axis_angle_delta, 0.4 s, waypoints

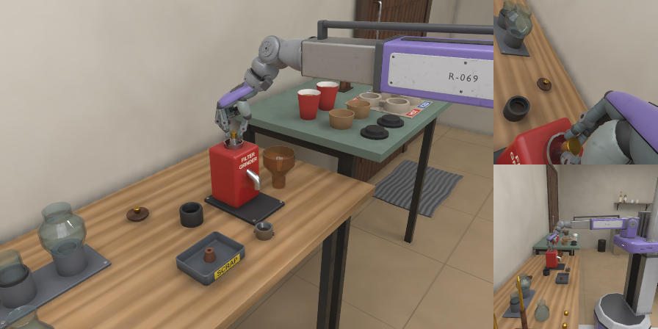R 762 -102 209, -1 0 -100, 93 36 -1, 14, tips 15 33 122, 24 60 122, 6 63 122, -8 28 66, -17 31 58. Base. Camera 241 734 620, 45 -77 -46, -87 -49 -3

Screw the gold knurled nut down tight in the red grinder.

position: 0.1 0.0 0.1; rotation: -0.02 -0.01 -1.00 53.7; gripper: 0.0; thumb: 0.2 1.6 -0.5; index: -0.1 -0.8 -0.2; middle: 0.0 -0.8 -0.3; ring: -0.1 0.1 -0.3; little: 0.0 0.0 0.1
base: 0.0 0.0 0.0
